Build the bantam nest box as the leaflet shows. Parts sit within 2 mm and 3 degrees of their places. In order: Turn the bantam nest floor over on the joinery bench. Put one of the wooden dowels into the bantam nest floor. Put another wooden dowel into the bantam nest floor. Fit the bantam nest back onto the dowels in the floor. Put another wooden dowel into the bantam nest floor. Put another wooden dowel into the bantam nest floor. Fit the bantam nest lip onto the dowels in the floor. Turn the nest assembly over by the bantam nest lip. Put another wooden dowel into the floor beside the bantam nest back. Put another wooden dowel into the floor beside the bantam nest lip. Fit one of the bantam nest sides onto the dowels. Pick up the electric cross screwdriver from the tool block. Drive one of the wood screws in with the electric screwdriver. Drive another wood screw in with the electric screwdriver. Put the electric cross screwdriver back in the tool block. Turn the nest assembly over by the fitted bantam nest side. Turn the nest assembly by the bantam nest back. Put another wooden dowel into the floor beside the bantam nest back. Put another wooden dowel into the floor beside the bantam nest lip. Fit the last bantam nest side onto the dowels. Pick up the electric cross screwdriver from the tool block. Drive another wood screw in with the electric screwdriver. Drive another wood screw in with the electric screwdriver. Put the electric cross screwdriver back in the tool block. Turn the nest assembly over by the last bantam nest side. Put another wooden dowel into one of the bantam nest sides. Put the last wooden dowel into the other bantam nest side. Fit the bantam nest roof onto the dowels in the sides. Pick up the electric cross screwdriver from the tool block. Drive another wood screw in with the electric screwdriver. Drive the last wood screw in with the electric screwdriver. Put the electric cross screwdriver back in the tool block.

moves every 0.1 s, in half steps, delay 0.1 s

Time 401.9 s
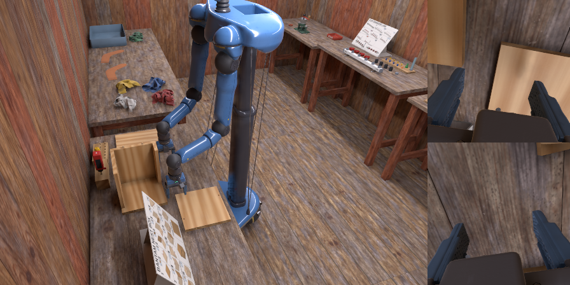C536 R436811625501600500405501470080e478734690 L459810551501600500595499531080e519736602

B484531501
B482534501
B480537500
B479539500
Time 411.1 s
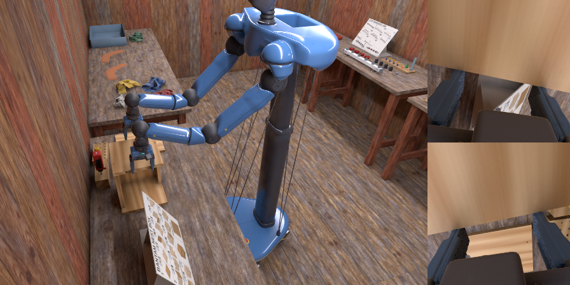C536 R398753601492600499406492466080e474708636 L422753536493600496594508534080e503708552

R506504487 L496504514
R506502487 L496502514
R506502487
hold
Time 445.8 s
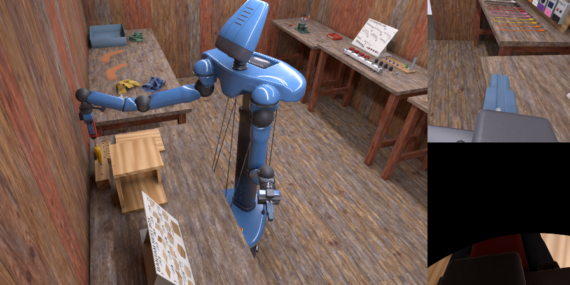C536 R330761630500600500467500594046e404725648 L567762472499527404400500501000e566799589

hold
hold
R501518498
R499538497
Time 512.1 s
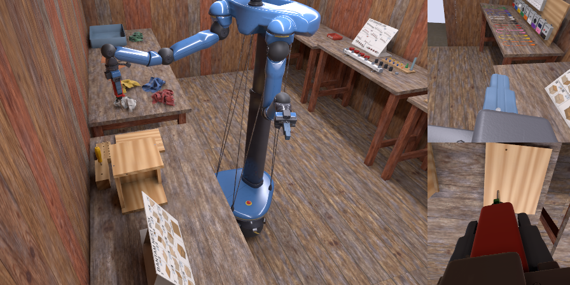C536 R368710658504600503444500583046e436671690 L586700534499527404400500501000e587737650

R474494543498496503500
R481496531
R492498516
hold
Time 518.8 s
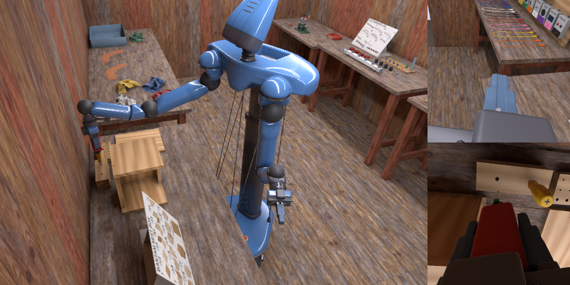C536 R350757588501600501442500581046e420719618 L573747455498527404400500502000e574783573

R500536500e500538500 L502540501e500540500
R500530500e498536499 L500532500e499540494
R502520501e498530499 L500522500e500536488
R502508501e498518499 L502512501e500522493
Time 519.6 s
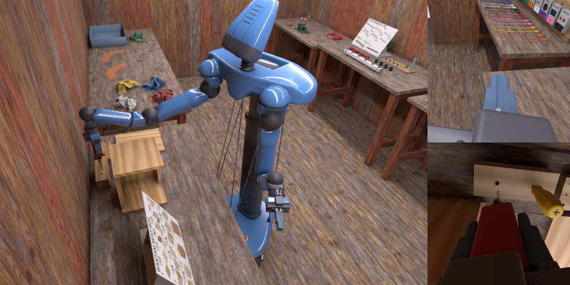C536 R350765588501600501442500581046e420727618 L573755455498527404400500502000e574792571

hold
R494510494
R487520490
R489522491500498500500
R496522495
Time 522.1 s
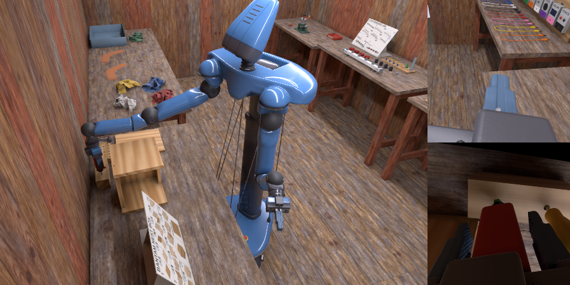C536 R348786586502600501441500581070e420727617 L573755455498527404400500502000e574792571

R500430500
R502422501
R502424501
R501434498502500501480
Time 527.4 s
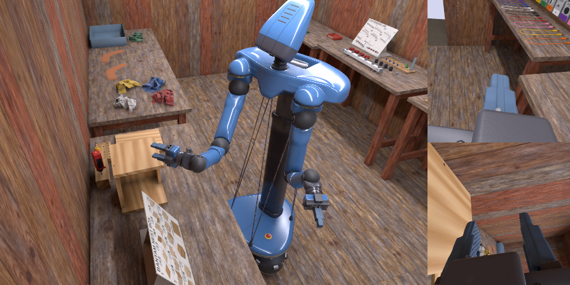C536 R436728540409501541499400502050e515754587 L614755459499527404400500501000e614792576

R505582489497498498500
R505580496498498499500
R501572506502500501500
R496562514
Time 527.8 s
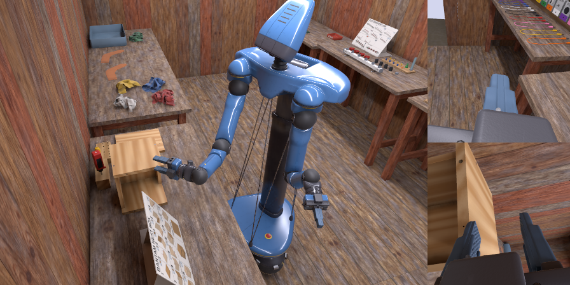C536 R437746538408502540499400503050e517758590 L614755459499527404400500501000e614792576

R493546519504502500500
R493534519504502500500
R497516512502502501500
hold
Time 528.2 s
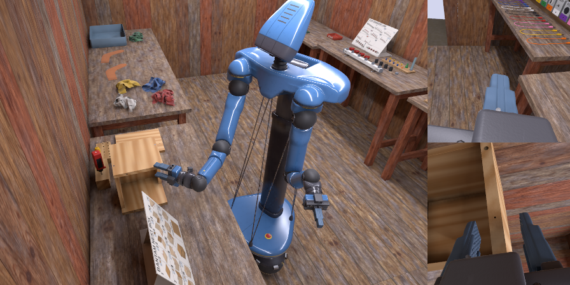C536 R436755541409501541499400500050e517761592 L614755459499527404400500501000e614792576

hold
hold
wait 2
R498500499
hold
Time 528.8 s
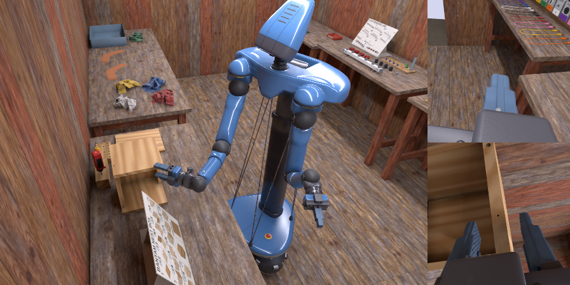C536 R436755542409500542500400500050e517761593 L614755459499527404400500501000e614792576

hold
hold
R474500508
R451500514500502500500
R446500518
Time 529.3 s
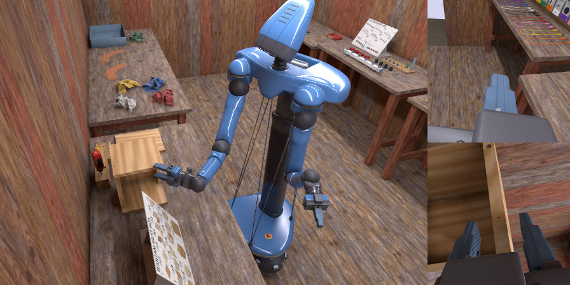C536 R432755543409500542500400500050e514760592 L615755459499527404400500501000e614792576

R452500520
R458500519
R466500517
R480498509
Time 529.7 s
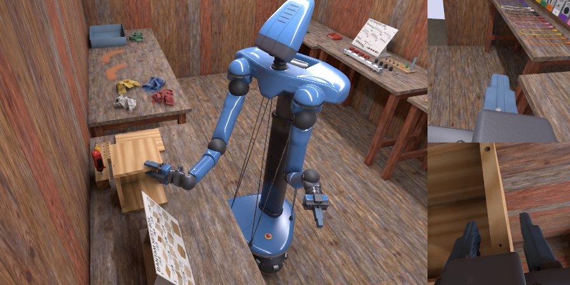C536 R421756547409500543500400500050e509760594 L614755459499527404400500501000e614792576

hold
hold
R502500501500500500460
R502500501500500500460
R500500500500500500460
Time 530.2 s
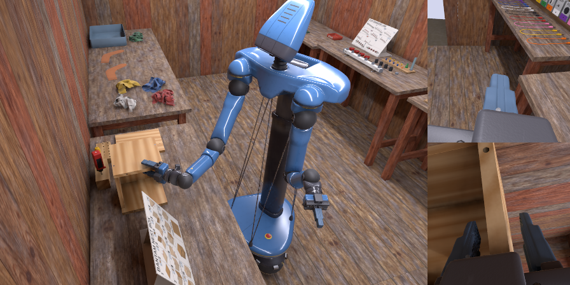C536 R420756548409500542500400500050e509760594 L614755459499527404400500501000e614792576

hold
R500498500500500500460
hold
hold
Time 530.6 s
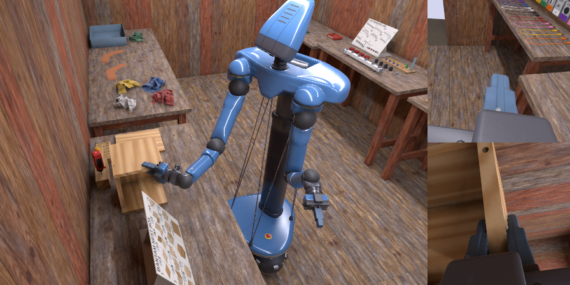C536 R420755548409500542500400500022e509760594 L614755459499527404400500501000e614792576

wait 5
R497478517492500497500
R492454532481500493500
R493434542471500489500
R500426545467500489500
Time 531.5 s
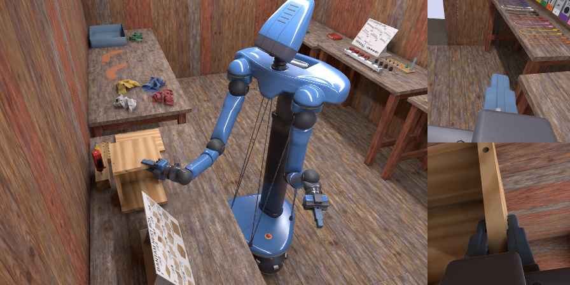C536 R418751553410508543496401509022e508763597 L614755459499527404400500501000e614792576

R508424545464500490500
R512430541464500490500
R514440539466500491500
R512450541466500493500
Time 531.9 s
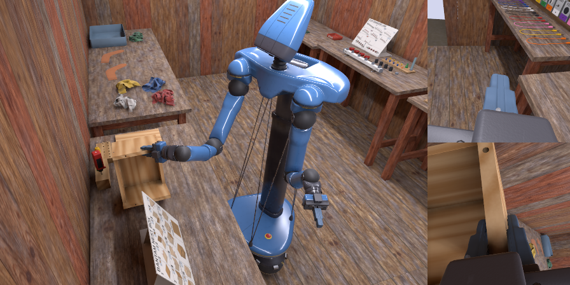C536 R419740561412528538486407534022e506763599 L614755459499527404400500501000e614792576

R510460544468502494500
R511468547470504495500
R511478551469504497500
R509488553466502498500
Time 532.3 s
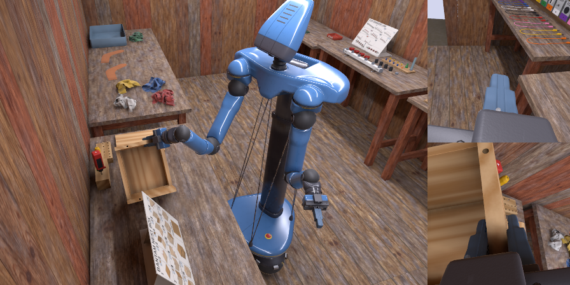C536 R420734571417549527475424560023e501763602 L614755459499527404400500501000e614792576

R506502558465502495500
R503514560462502493500
R498526564463502491500
R492534570466502491500
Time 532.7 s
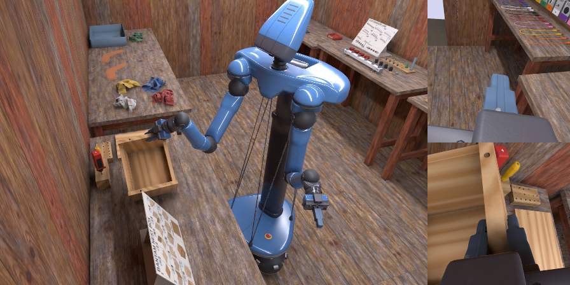C536 R420738584421560512471446579022e497769613 L614755459499527404400500501000e614792576

R488542573470502491500
R486546571471502489500
R483550569472502488500
R480558563475502487500
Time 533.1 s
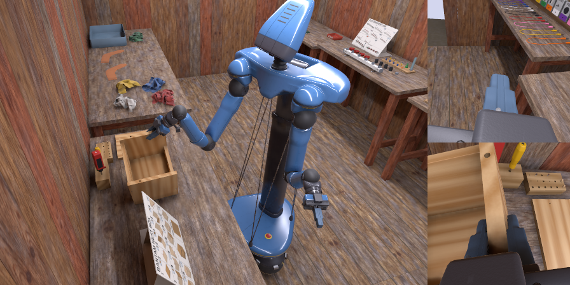C536 R416748601425566496468470590022e497777630 L614755459499527404400500501000e614792576

R482558555478502486500
R486554545481500488500
R490542536487500490500
R493532526491500492500
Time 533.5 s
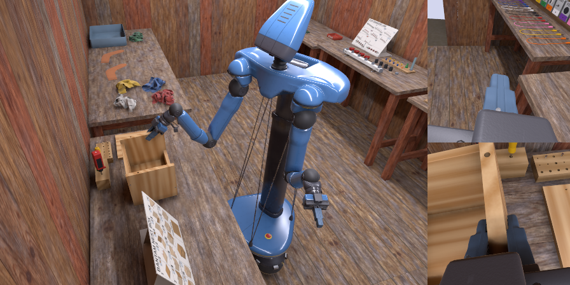C536 R412759611429569484467488594022e500781640 L614755459499527404400500501000e614792576

R496526518495500492500
R498524515495500492500
R498524515495500492500
R497526512497500493528
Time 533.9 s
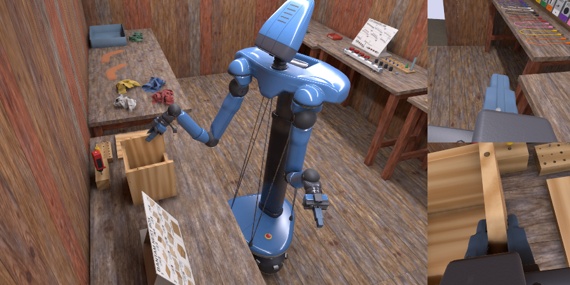C536 R410766618431569477467499594022e503784647 L614755459499527404400500501000e614792576

R497518505
hold
hold
R498508499501502494500
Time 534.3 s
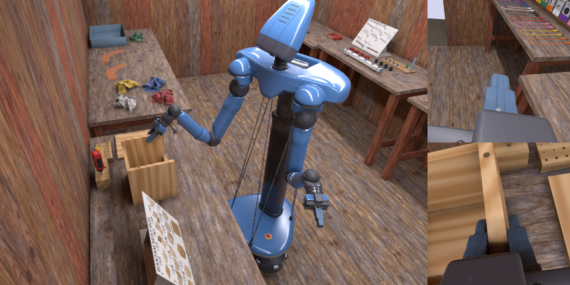C536 R410768619432569475466500594039e504784647 L615755459499527404400500501000e614792576

hold
hold
R503498499
hold
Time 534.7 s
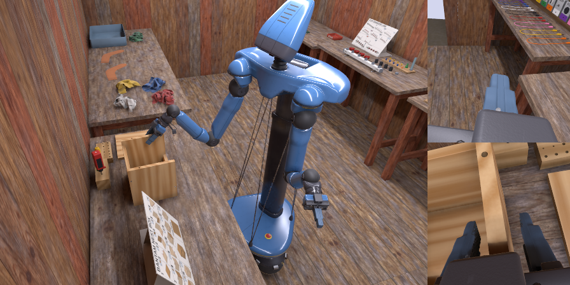C536 R410769619433571476467501594050e503784647 L614755459499527404400500501000e614792576

hold
hold
R517482506
R537462513
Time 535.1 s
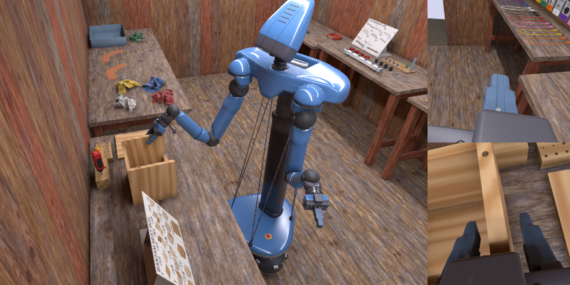C536 R410769619433571476467501594050e503784647 L614755459499527404400500501000e614792576

R548450518
R551446517
R543450515502500501500
R528452512500500504500
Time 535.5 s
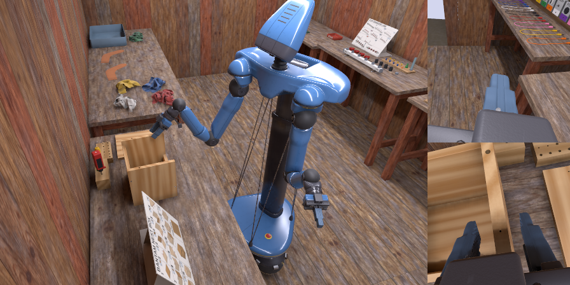C536 R421757622433570476467500594050e501783647 L614755459499527404400500501000e614792576

R505444503496500510500
R485432498496500514500
R475424494497500517500
R474422493496500518500
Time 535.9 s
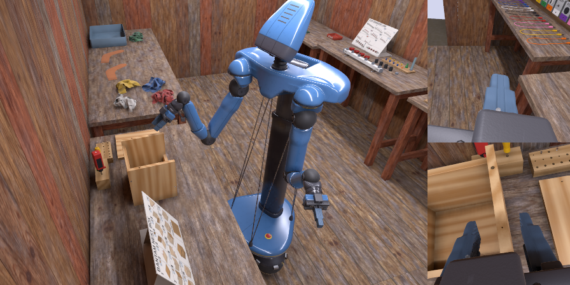C536 R421744623427564475467499594050e493779645 L614755459499527404400500501000e614792576

R478434494495500516500
R483450497497500512500
R491472499
R497490501
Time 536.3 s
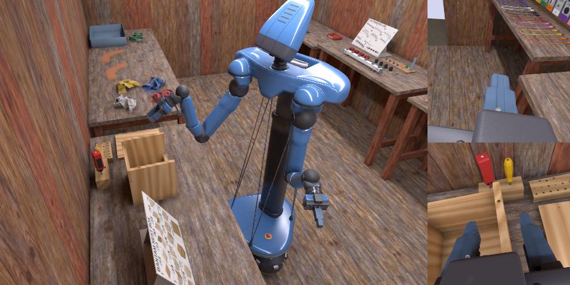C536 R416731622421555473467498594050e487774644 L614755459499527404400500501000e614792576

R500498500
hold
hold
B502494497
B505483492
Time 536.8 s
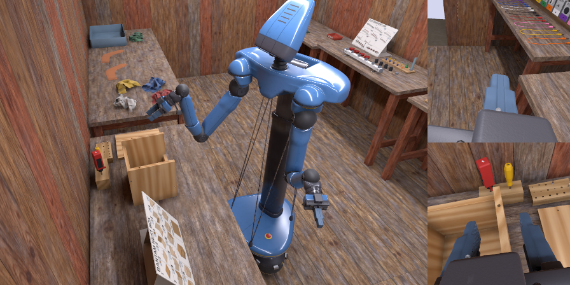C536 R416731622421555473467498594050e486774644 L614755459499527404400500501000e613792576

B508471487
B511461483
B513452479
B515445475
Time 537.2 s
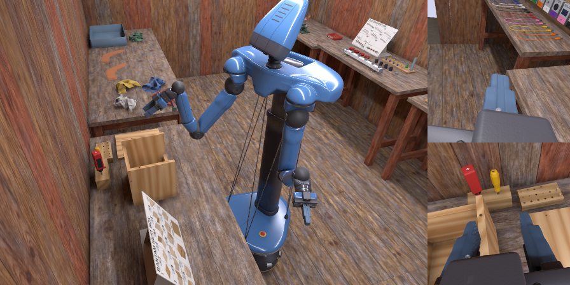C536 R404730637420555477471498596050e473774658 L595756466494527404400500506000e596792584

B516441473
B516440473
B516440473
B515442473
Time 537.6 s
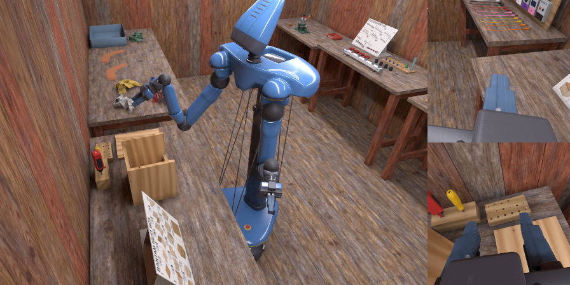C536 R381731667418555484479498598050e452774683 L557755481487527405401500514000e569792599

B514448475
B513455479
B510464484
B507474488
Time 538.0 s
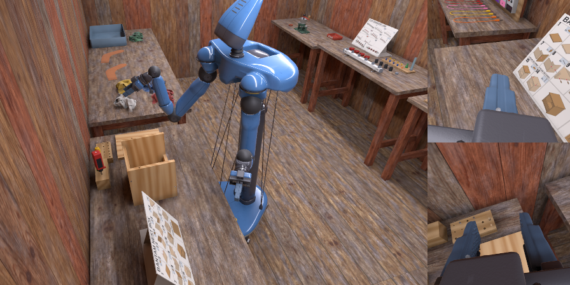C536 R364731696417555489486499599050e437774704 L526755497480527406402500521000e548792612

B504486493
hold
hold
hold
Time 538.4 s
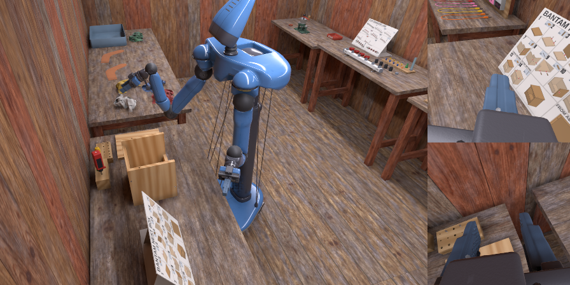C536 R361731702417555491488499599050e435774708 L519755501478527406403500523000e545792614

hold
hold
hold
hold
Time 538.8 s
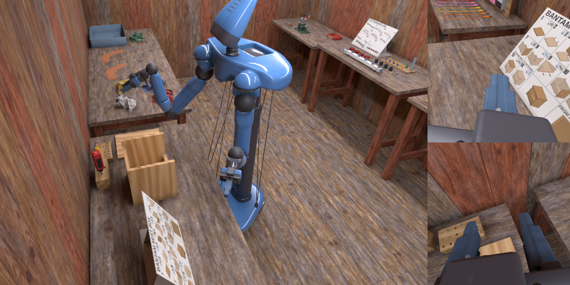C536 R361731701417555491488498599050e435774707 L520755500478527406403500523000e545792614

hold
hold
hold
R489526490500498494470
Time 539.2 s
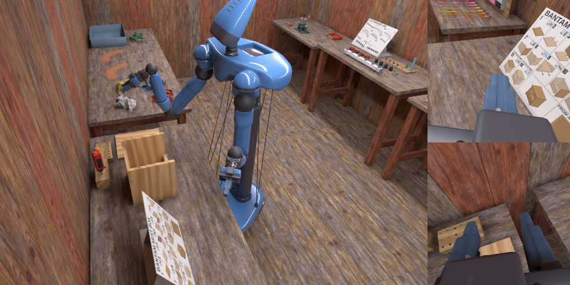C536 R361730701417555491488498599050e435774708 L520755500478527406403500523000e545792614

R478552479503496486500
R470572470505494480500
R466582463506494477500
R461592459505492474500
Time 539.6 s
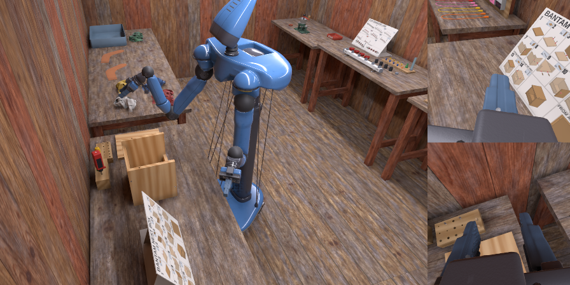C536 R356743696424565490485498599046e437776705 L520755500478527406403500523000e545792614

R460598456505492472500
R458602456505492472500
R458602456505492472500
R458600456505492472500
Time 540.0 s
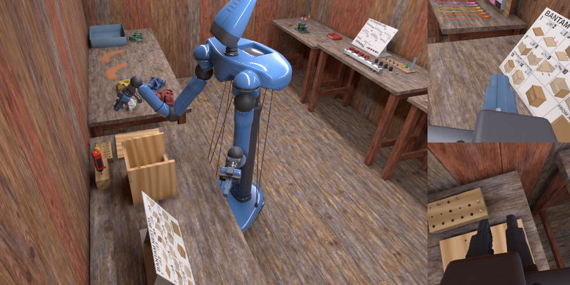C536 R346765687441580489478497598020e437775701 L520755500478527406403500523000e545792614

R458598458505492472500
R460596458505492472500
R463588461505492474500
R468578465504492478500
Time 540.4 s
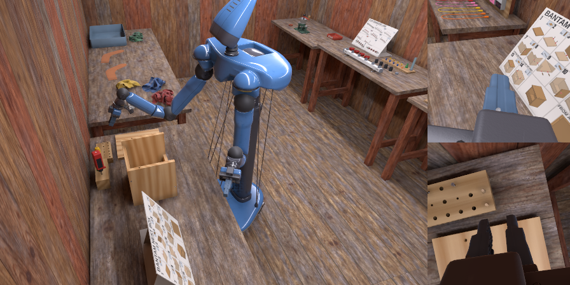C536 R337787677460591490472498596020e430769697 L520755500478527406403500523000e545792614

R471568469505494480500
R475556474503496484500
R481542481502496488500
R491522490
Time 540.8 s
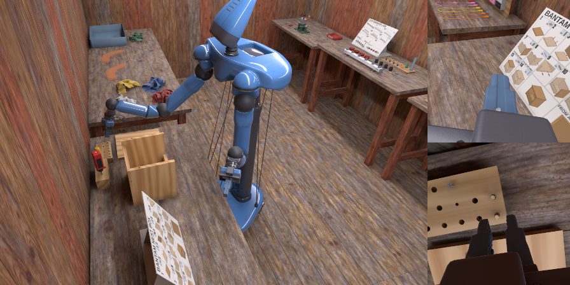C536 R331802671474596491467500595020e422761693 L519755500478527406403500523000e545792614

R497504497
hold
hold
hold
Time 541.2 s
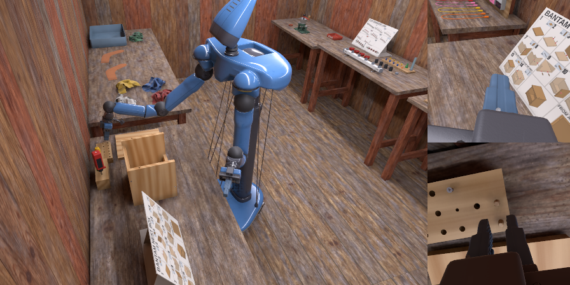C536 R331804670475597491467500594020e422760693 L520755500478527406403500523000e545792614

R498516499
R496530501
R497532501
R500524500
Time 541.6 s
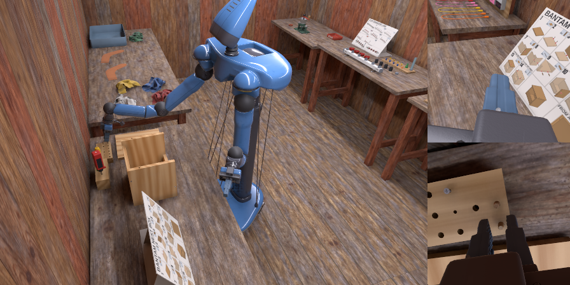C536 R330808670476597491467500594020e422760693 L520755500478527406403500523000e545792614

R500514500
R500504500
hold
R502500501500500500480
hold
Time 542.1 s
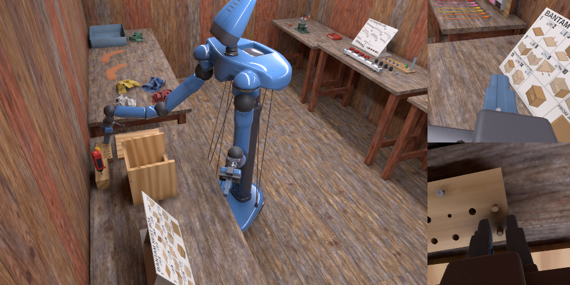C536 R330811670475597491467500594020e422761693 L520755500478527406403500523000e545792614

hold
hold
hold
hold
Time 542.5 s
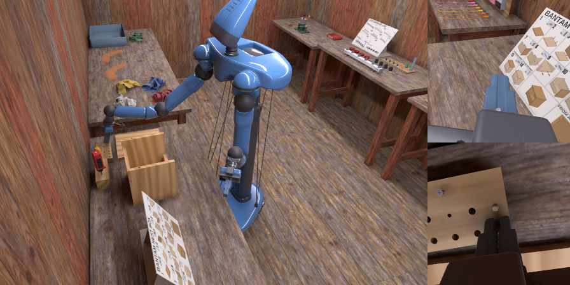C536 R330811670475597491467500594006e422761693 L520755500478527406403500523000e545792614

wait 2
R500478500
R501458498
R503454491501500498500
R509458482503500497500
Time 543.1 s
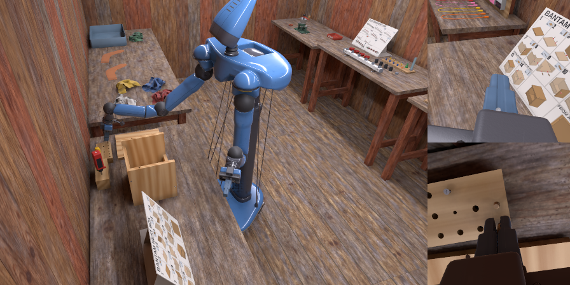C536 R330805670475597491467500594006e422760693 L519755500478527406403500523000e545792614

R514456465504502495500
R522454448505502493500
R533452429505500493500
R540450417504500495500
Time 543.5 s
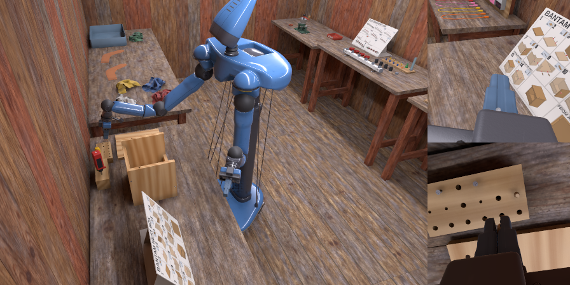C536 R335794658480598495467498594006e421757686 L519755500478527406403500523000e545792614

R545452408504500495500
R549452403504500495500
R552452400504500495500
R554454400
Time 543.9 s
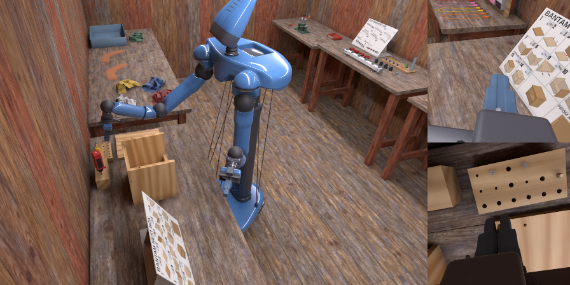C536 R345785639483598498467496594006e422753677 L520755500478527406403500523000e545792614

R553454402501500498500
R555452403
R557452403
R557454403
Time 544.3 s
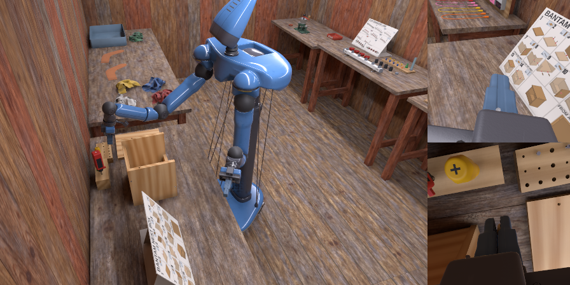C536 R359773615484599499467496594006e427746660 L520755500478527406403500523000e545792614

R561454405499500502500
R563454405
R566456409499498504500
R569456412497498503500
